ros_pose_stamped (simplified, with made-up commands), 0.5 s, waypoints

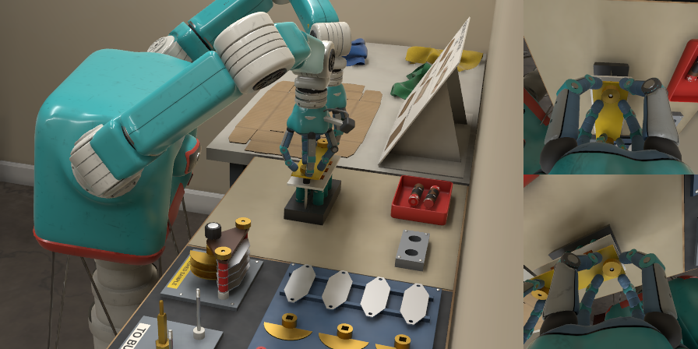R 389 -39 918, 0 0 -100, -99 -14 0, 36, tips 0 -25 123, 25 0 123, 0 25 123, -25 0 123. L 419 93 918, -1 0 -100, 82 57 0, 37, tips 0 25 123, 25 0 123, 0 -25 123, -25 0 123. Base. Camera 401 -1384 1536, -7 90 -43, 100 8 1
right_pose: {position: {x: 0.3886, y: -0.0391, z: 0.9184}, orientation: {x: 0.756, y: -0.655, z: 0.000, w: 0.003}}
right_gripper: {position: 0.0362}
right_thumb: {thumb_x: 0.0000, thumb_y: -0.0251, thumb_z: 0.1232}
right_index: {index_x: 0.0248, index_y: 0.0000, index_z: 0.1232}
right_middle: {middle_x: 0.0000, middle_y: 0.0245, middle_z: 0.1231}
right_ring: {ring_x: -0.0249, ring_y: 0.0000, ring_z: 0.1231}
left_pose: {position: {x: 0.4190, y: 0.0932, z: 0.9179}, orientation: {x: -0.464, y: -0.886, z: 0.000, w: 0.004}}
left_gripper: {position: 0.0367}
left_thumb: {thumb_x: 0.0000, thumb_y: 0.0252, thumb_z: 0.1228}
left_index: {index_x: 0.0249, index_y: 0.0000, index_z: 0.1234}
left_middle: {middle_x: 0.0000, middle_y: -0.0249, middle_z: 0.1232}
left_ring: {ring_x: -0.0253, ring_y: 0.0000, ring_z: 0.1233}
base: {forward: 0.0000, left: 0.0000, turn_left: 0.000}

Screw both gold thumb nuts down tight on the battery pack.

right_pose: {position: {x: 0.3877, y: -0.0392, z: 0.9153}, orientation: {x: 0.983, y: -0.185, z: -0.004, w: 0.003}}
right_gripper: {position: 0.0255}
right_thumb: {thumb_x: 0.0000, thumb_y: -0.0183, thumb_z: 0.1233}
right_index: {index_x: 0.0187, index_y: 0.0000, index_z: 0.1233}
right_middle: {middle_x: 0.0000, middle_y: 0.0189, middle_z: 0.1229}
right_ring: {ring_x: -0.0185, ring_y: 0.0000, ring_z: 0.1232}
left_pose: {position: {x: 0.4195, y: 0.0937, z: 0.9159}, orientation: {x: 0.047, y: -0.999, z: -0.004, w: 0.002}}
left_gripper: {position: 0.0263}
left_thumb: {thumb_x: 0.0000, thumb_y: 0.0199, thumb_z: 0.1233}
left_index: {index_x: 0.0175, index_y: 0.0000, index_z: 0.1235}
left_middle: {middle_x: 0.0000, middle_y: -0.0186, middle_z: 0.1232}
left_ring: {ring_x: -0.0189, ring_y: 0.0000, ring_z: 0.1233}
base: {forward: -0.0001, left: 0.0000, turn_left: 0.000}
